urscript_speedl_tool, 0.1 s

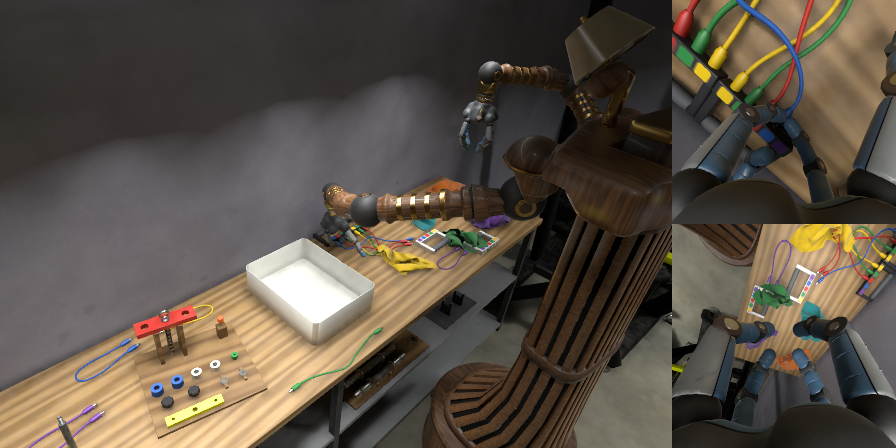R 582 683 1676, 0 100 0, -41 0 91, 44, tips 0 -32 178, 31 0 179, 0 31 178, -32 0 179. L 73 1147 1632, 15 97 17, 70 2 -71, 163, tips 0 148 155, 10 2 175, 0 -34 132, -12 1 176. Base. Camera 1170, 3 54 84, 100 -5 0

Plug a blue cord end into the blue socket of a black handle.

speedl(in_tool([0.000, 0.000, 0.000, 0.00, 0.00, 0.00]), a=5) # right
rq_move(198) # right
set_thumb([0.000, 0.000, 0.000]) # right
set_index([0.000, 0.000, 0.000]) # right
set_middle([0.000, 0.000, 0.000]) # right
set_ring([0.000, 0.000, 0.000]) # right
speedl(in_tool([0.009, 0.001, 0.000, 0.02, -0.30, 0.02]), a=5) # left
rq_move(43) # left
set_thumb([0.000, 0.000, 0.000]) # left
set_index([0.000, 0.000, 0.000]) # left
set_middle([0.000, 0.000, 0.000]) # left
set_ring([0.000, 0.000, 0.000]) # left
set_base([0.000, 0.000, 0.00])
